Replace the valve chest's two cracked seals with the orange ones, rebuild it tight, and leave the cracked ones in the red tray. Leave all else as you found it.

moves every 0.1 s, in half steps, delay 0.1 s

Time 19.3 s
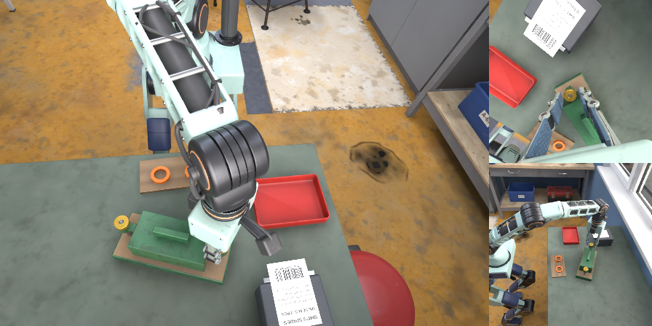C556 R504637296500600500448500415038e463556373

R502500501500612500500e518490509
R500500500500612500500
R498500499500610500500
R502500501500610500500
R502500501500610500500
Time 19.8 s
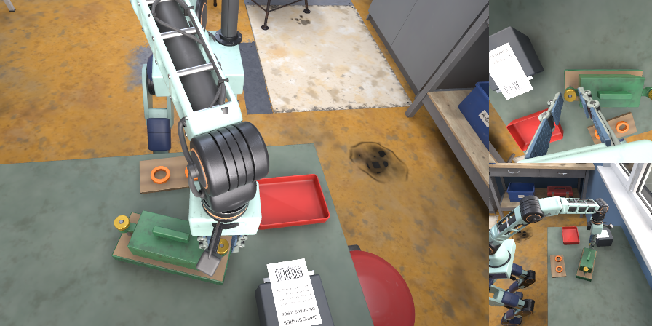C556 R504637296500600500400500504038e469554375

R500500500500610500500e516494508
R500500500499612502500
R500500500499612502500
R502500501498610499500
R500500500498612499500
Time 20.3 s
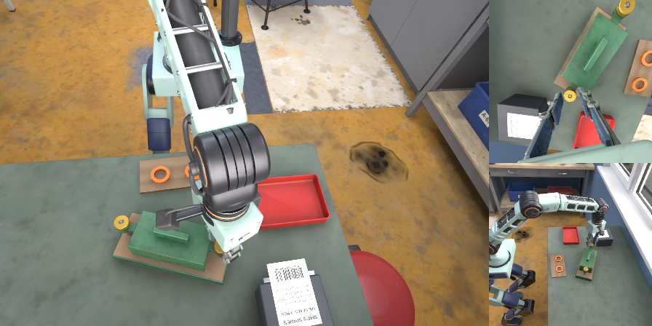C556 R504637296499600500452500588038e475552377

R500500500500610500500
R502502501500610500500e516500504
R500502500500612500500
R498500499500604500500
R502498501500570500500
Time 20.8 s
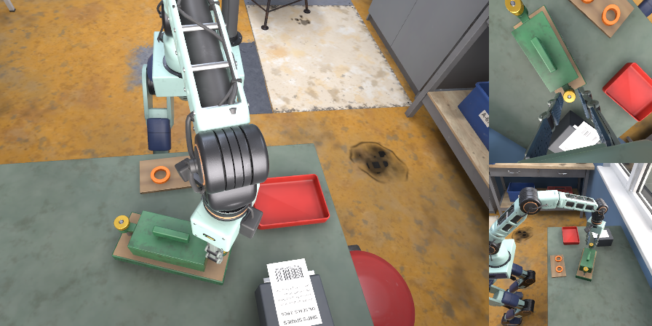C556 R504637296500600500553500585038e480551379

R500500500499534502462
hold
R502500501500502500500
hold
hold
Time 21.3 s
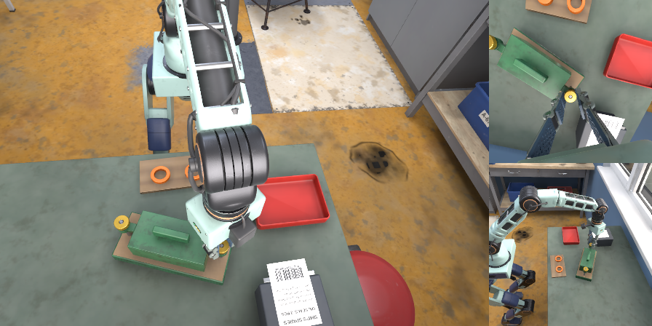C556 R503637296499600500578501562026e482551379

hold
hold
R501500503500454500500
R501500503501406498500
R501498503503388499500
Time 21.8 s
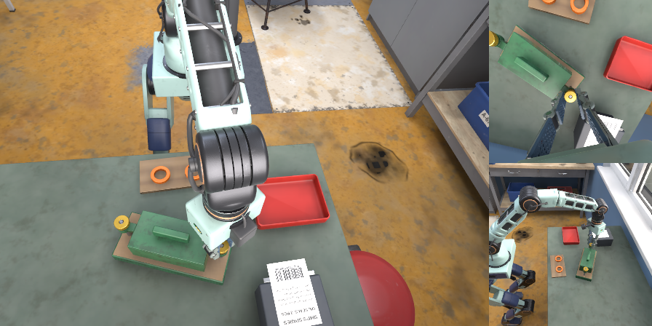C556 R503637296499600499570501572025e482550379

R501498503502386501500e475502492
R501498503502388501500
R501498503503388499500
R501498503503388499500
R501498503503388499500
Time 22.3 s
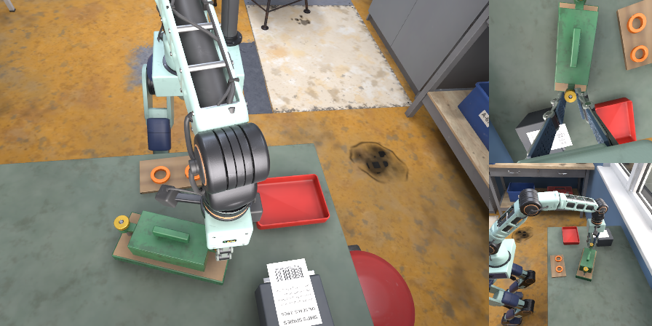C556 R504637296499600499474500596025e476551378

R501498503502388501500e474510489
R501498503502388501500
R501498503503388499500
R499498502502388501500
R499496502502388501500
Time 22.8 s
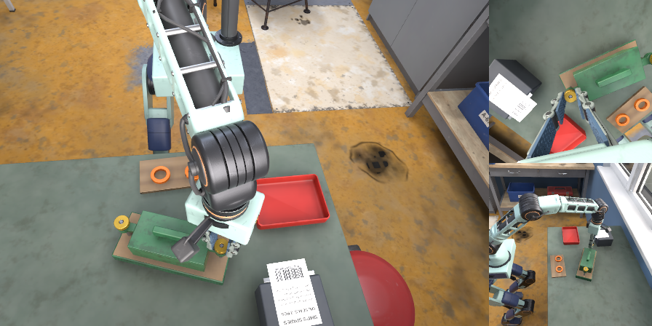C556 R504637296500600499403500525025e469553376

R499496502502388501500
R499496502502388501500e477514488
R499496502502390501500
R499496502500390500500
R499496502500388500500
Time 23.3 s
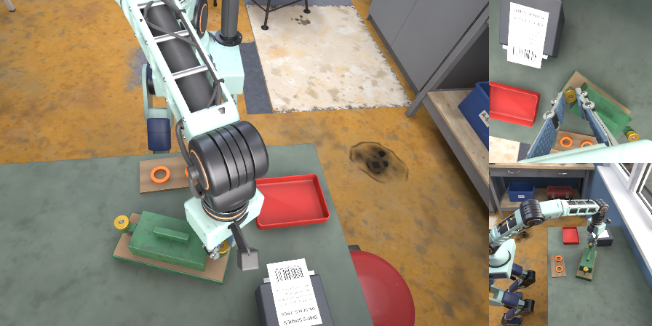C556 R504637296500600500430500429025e464556374

R497496501499390502500e477518488
R497496501499390502500
R497496501500388500500
R497496501500390500500
R497496501500390500500
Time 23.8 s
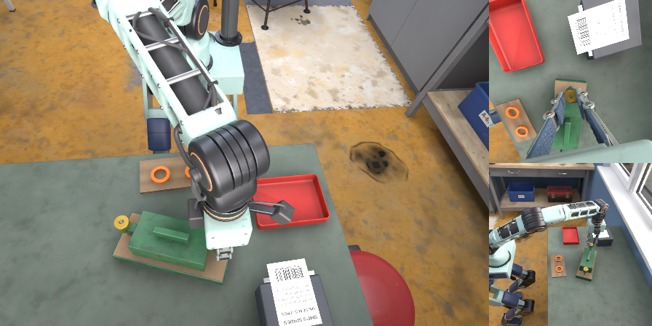C556 R504637296500600500527500404025e458560371

R497496501500390500500e479518489
R496496500500388500500
R496496500500396500500
R496496500499430502500
R496496500500466500513
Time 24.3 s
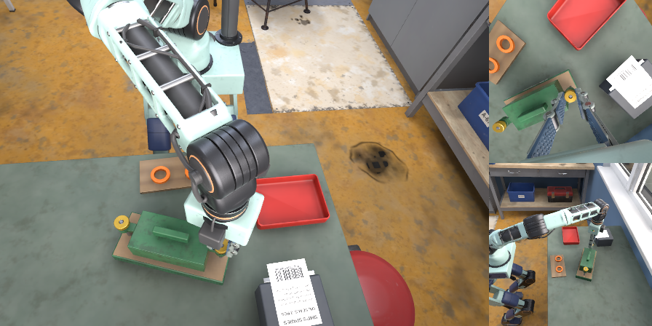C556 R504637296500600500596500473025e453564368

R496496500500488500500
hold
hold
R503502499500500500500
hold
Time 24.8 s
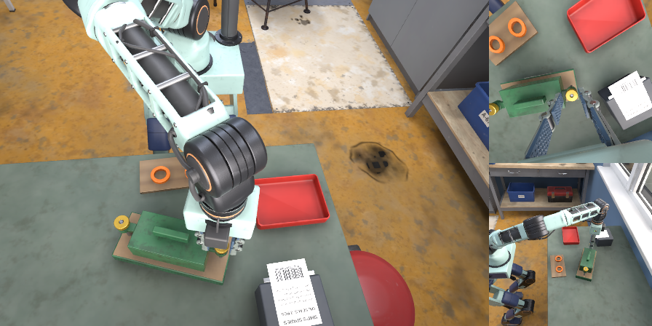C556 R503636296500600500599500488038e453565368

R500500500
hold
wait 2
R500500500500546500500e503496504
R500500500500592500500
R502500501500610500500
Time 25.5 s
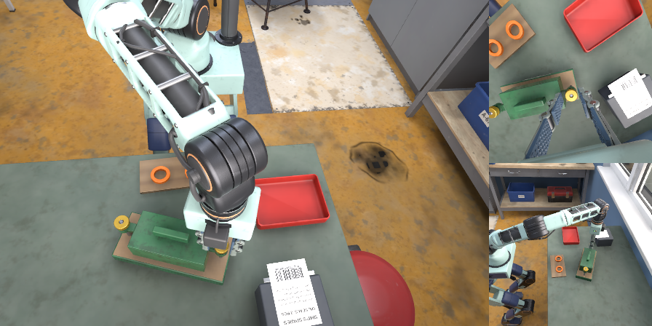C556 R504636296500600500597500475038e453565368

R502500501500610500500
R502500501500612500500e518484509
R500500500500612500500
R500500500500612500500
R502498501500612500500
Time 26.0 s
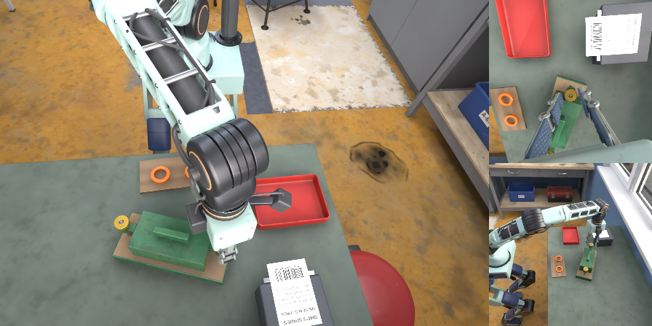C556 R504637296500600500528500404038e458560371

R500500500500612500500
R500500500500612500500e516488508
R502500501500610500500
R500500500500610500500
R502500501500610500500
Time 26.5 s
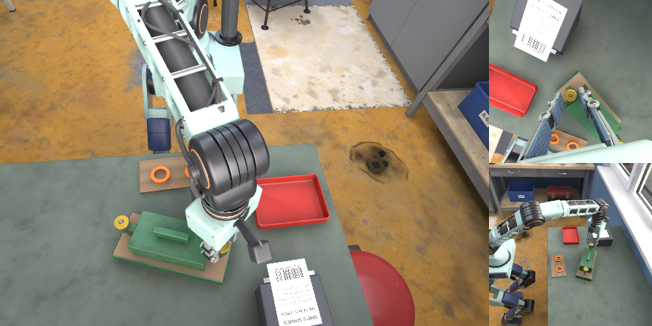C556 R504636296499600500431500428038e464556374

R500500500500612500500
R500500500500610500500
R500500500500610500500e515494506
R500500500498610499500
R500500500500612500500
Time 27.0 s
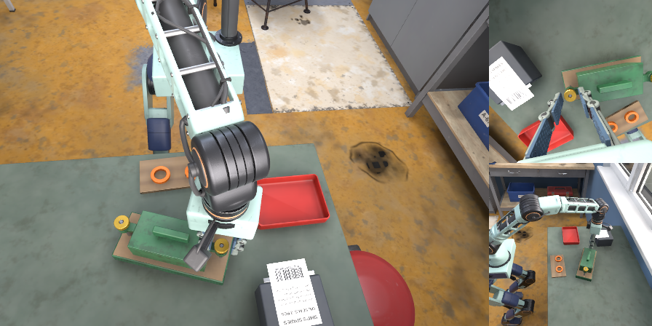C556 R504636296500600500403500523038e470553376

R502500501500612500500
R500500500500612500500
R500500500500610500500
R502500501500612500500
R502502501499610502500e517496506
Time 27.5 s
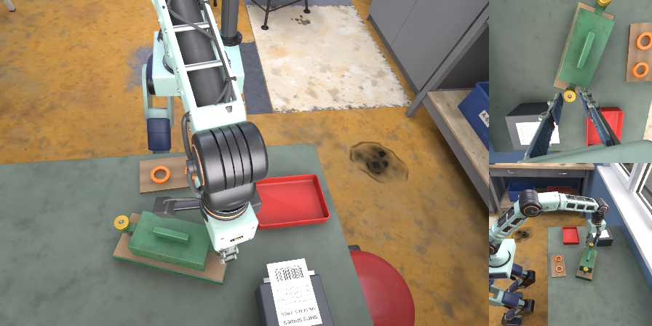C556 R504636296500600500472500596038e476551378

R500500500499610502500
R500500500500610500500
R502500501498606499500
R500500500500572500500
R500500500500534500462
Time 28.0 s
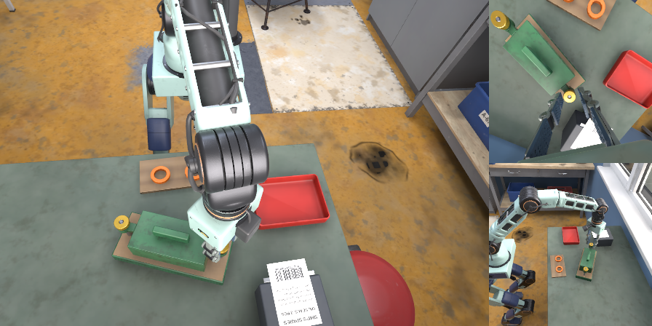C556 R504636296500600500567500574038e481550379

R498502499500512500500
R502500501
hold
hold
hold
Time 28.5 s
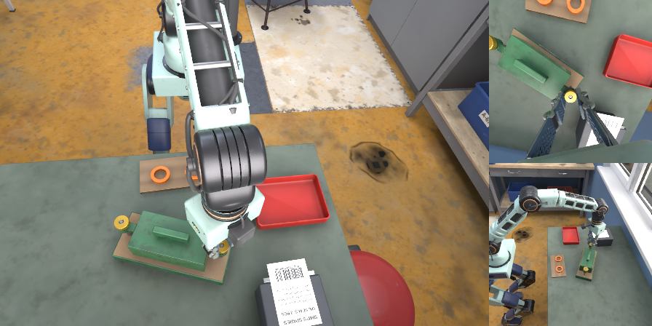C556 R503636296500600500579500562025e482550379

hold
R504500502500454500500
R504498502500406500500
R504498502500388500500e474504494
R504498502500386500500
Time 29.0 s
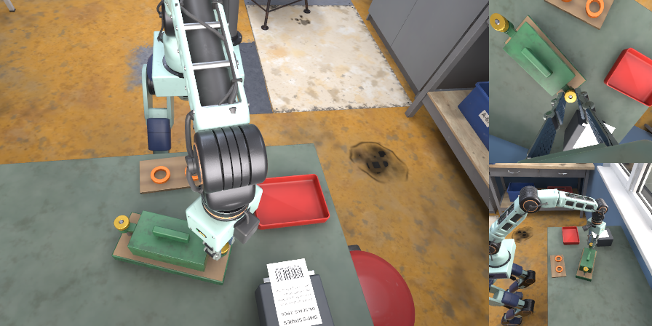C556 R503636296500600500554500584025e480550379

R504498502500386500500
R504498502500386500500
R504498502503386499500
R503498504503386499500
R501498503500386500500e473506491
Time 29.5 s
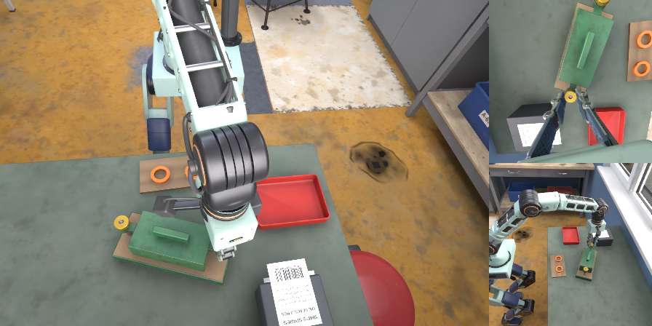C556 R503636296499600500455500589025e475552378

R501498503502386501500
R501498503502386501500
R501496503502388501500
R501496503502388501500
R501496503502388501500
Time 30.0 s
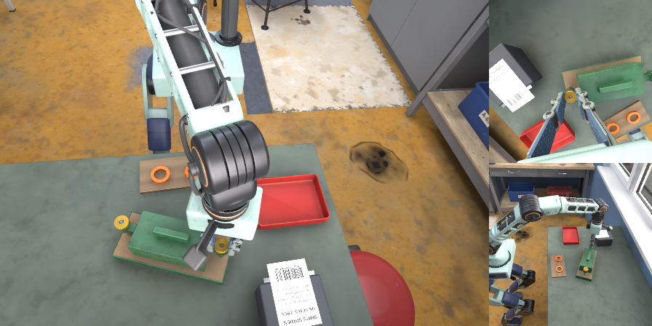C556 R504637296500600499400500505025e469553376

R499496502502386501500e474514489
R499496502502386501500
R499496502500386500500
R497496501500388500500
R497496501500390500500e477516488
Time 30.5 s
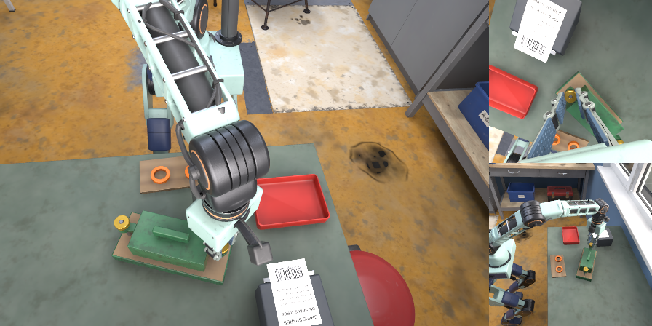C556 R504637296500600500446500416025e463556373

R497496501499390502500
R497496501499388502500
R496496500500390500500
R496496500500390500500e479520489
R496496500499388502500
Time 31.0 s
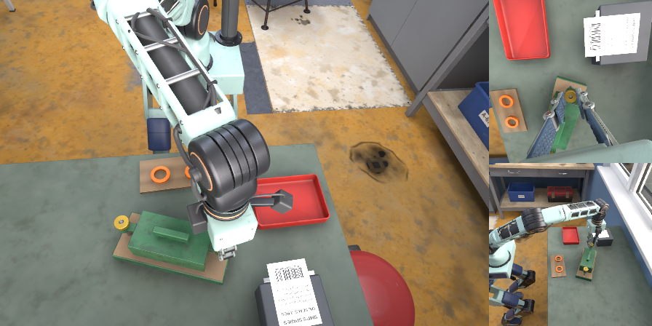C556 R504637296500600500546500411025e457560371

R496496500499390502500
R496496500500396500500
R496496498500428500500e488514494
R496496498497466501513
R496496498498488499500
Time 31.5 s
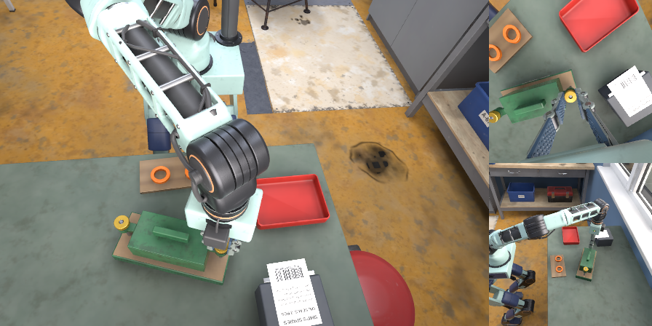C556 R504637297500600501599500483025e453565368

hold
R500500500500500500500
hold
hold
hold
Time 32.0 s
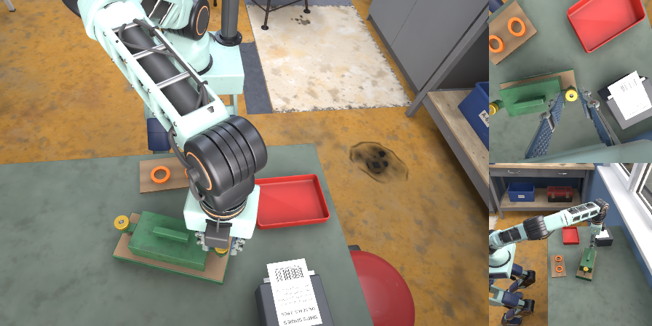C556 R504636296500600500599500489038e452565368

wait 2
R500500500500542500500
R500500500500586500500
R502500501500602500500e514486507
R502500501500604500500
R500500500501604498500
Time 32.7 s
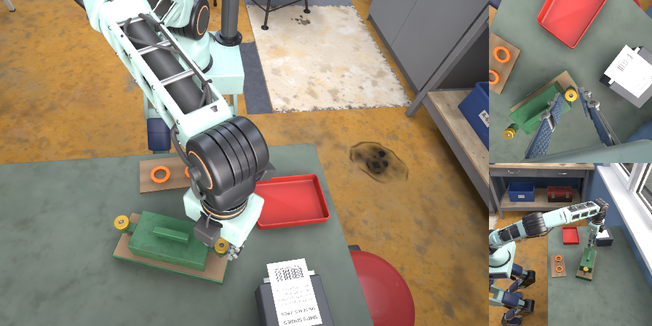C556 R504636296500600500582500442038e455563370

R500498500501604498500
R500500500500602500500
R502500501500602500500
R502500501500604500500e515490506
R500500500500604500500
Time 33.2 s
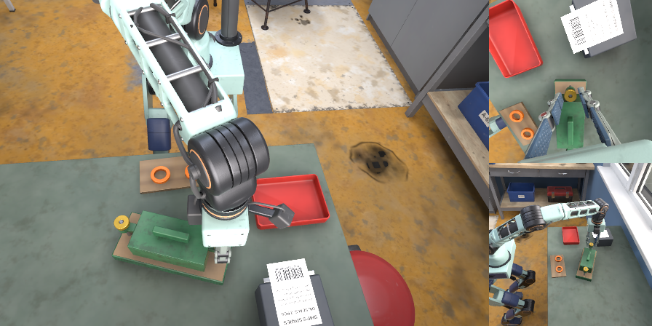C556 R504636296500600500498500400038e460558372

R500500500500602500500
R500500500500602500500
R500500500500602500500
R500500500500604500500
R500498500500602500500
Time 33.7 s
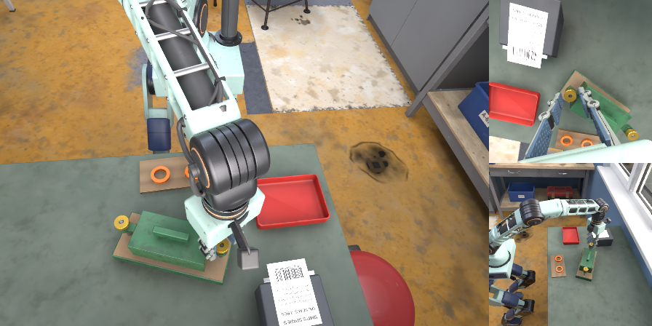C556 R504636296499600500416500445038e465555374

R500500500500602500500e513494505
R500502500500604500500
R502500501500602500500
R502500501498604499500
R500500500498602499500
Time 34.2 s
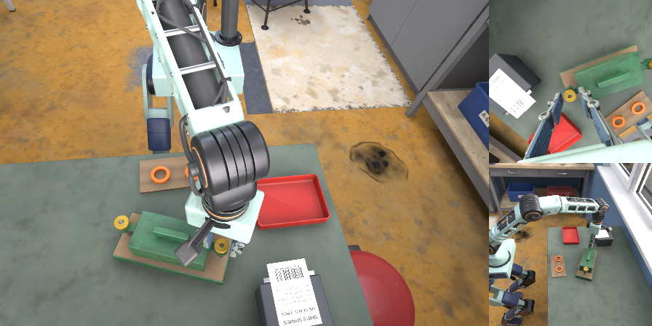C556 R504636296499600500407499538038e470553376

R498500499500602500500
R500500500500604500500
R502500501500604500500e516496504
R500500500500598500500
R500502500500566500500
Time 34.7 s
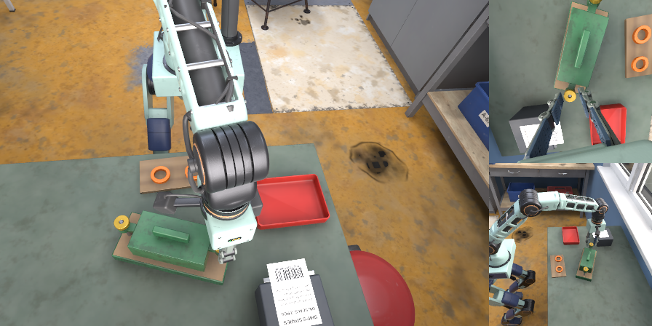C556 R504636296500600500479500598038e476551378

R500500500500532500462
R500500500500510500500
hold
R501500503500500500500
hold
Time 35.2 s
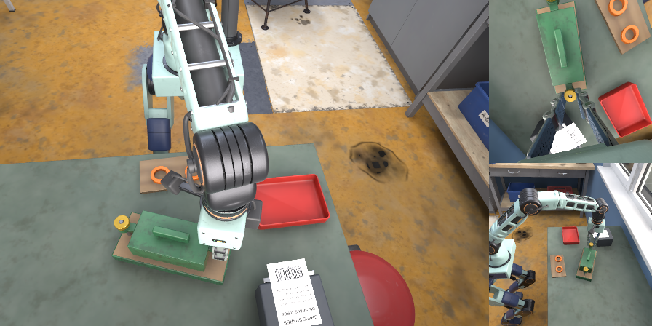C556 R504636296500600500511500599025e477551378

hold
R501500503500454500500
R501500503500408500500
R499498502500390500500
R499498502500390500500
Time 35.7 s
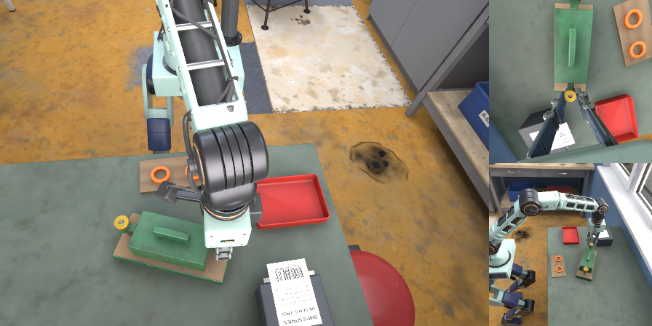C556 R504636296500600500479500598025e476551378

R499498502500390500500e475508492
R499498502500390500500
R500496500500390500500
R500496500500390500500
R500496500500392500500e476510490
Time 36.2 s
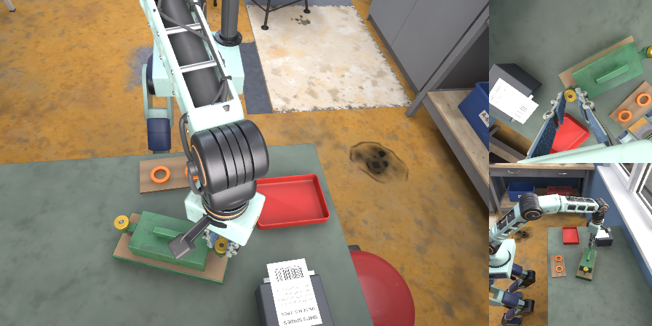C556 R504636296500600500405500532025e470553376

R500494500500390500500
R500494500500392500500
R500494500499392502500
R500494500500392500500
R500492500500390500500e476514490
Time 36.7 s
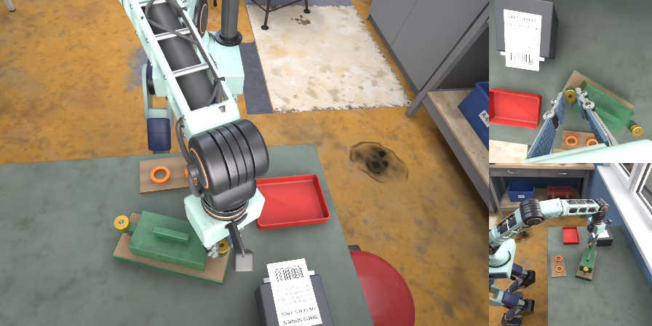C556 R504636296500600500423500436025e464555374

R500492500500390500500e476514490
R500492500500392500500e480514492
R500492500498392499500e481514493
R499492502500392500500e481514493
R499490502500390500500e481514493
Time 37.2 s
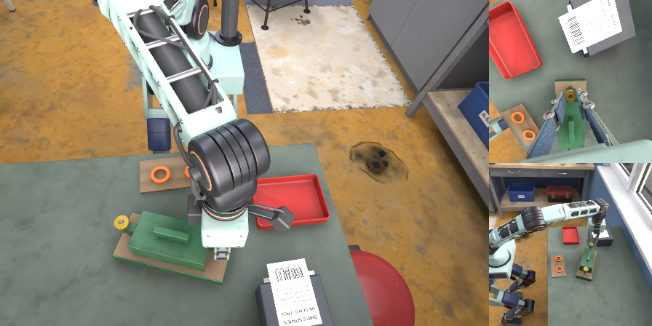C556 R504636296500600500515500401025e459559371

R497498501500398500500e482516491
R498504499500436500500
R500502500500476500500
R499500502
hold
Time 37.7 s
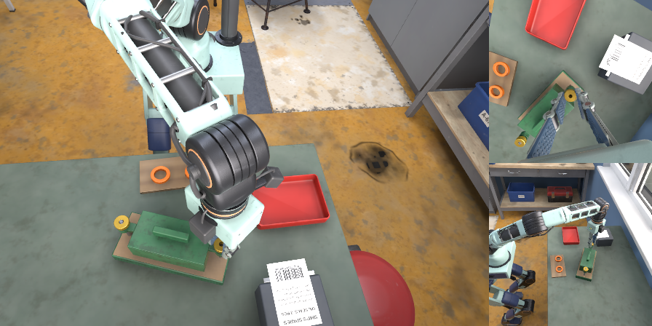C556 R504635296500600500575500434025e455562370

R499498502
R499486502
R500472504500504500500
R502470519500518500500
R505478539500536500500
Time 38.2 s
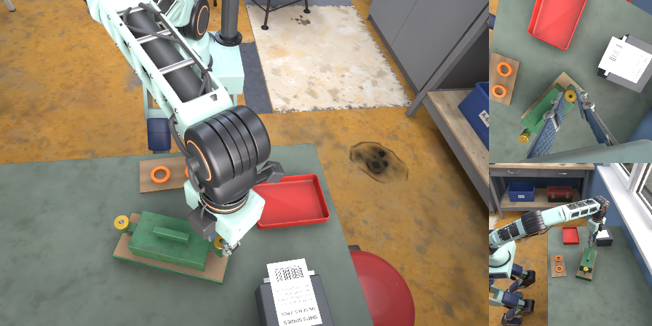C556 R504631297500600500574500432025e456561371

R508500563500556500500
R512522582500574500500
R512536591503584499500
R511536593503586499500e504448563
R513538594501588498500
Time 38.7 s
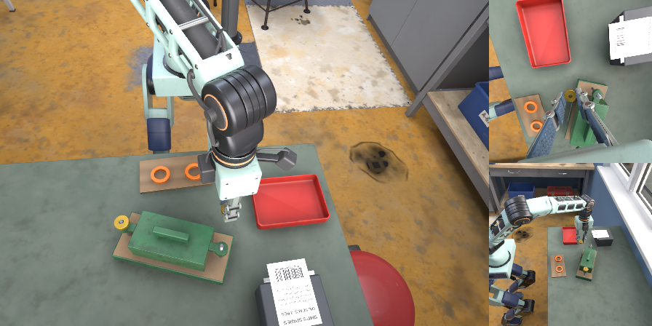C556 R506635317500600499520500402025e455548384

R513538597501588498500
R512538596503588499500
R511538593503586499500
R511540589503582499500
R512542582502576501500
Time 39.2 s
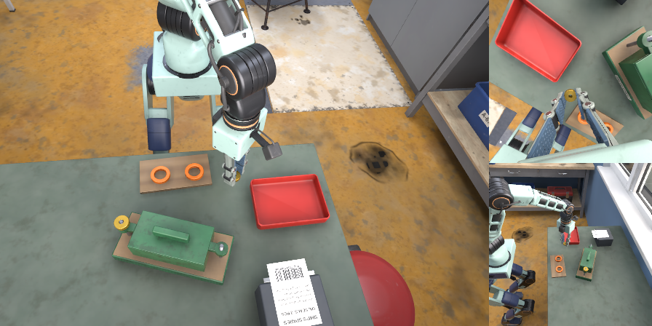C556 R509646342500600499442499419025e462535403

R508546560502554501500
R503546533501530498500
R502540514501514498500
R502526505
R500512500
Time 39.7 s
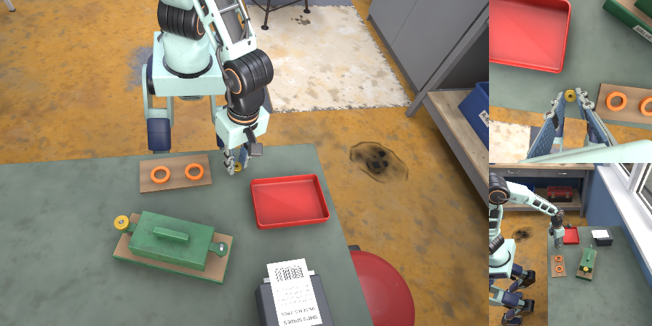C556 R510658354500600500417500445025e467532407

R498504499500500500517
hold
hold
hold
hold
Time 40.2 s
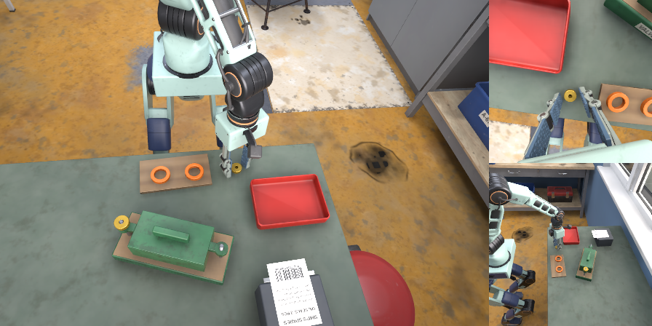C556 R510659354500600500417500445042e467533406

hold
R500482500
R497464496500506500500
R478448482500530500500e496488529
R457442462500560500500e494492526
R438450446500586500500
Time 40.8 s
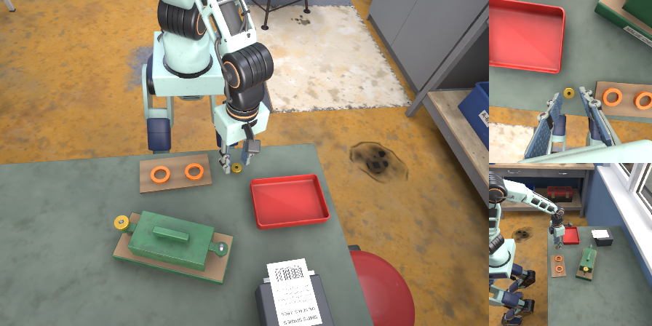C556 R508652352500600500412500453042e467531410

R430464439500602500500
R425470435500608500500
R425470435500608500500
R424468434500608500500
R423468436500610500500
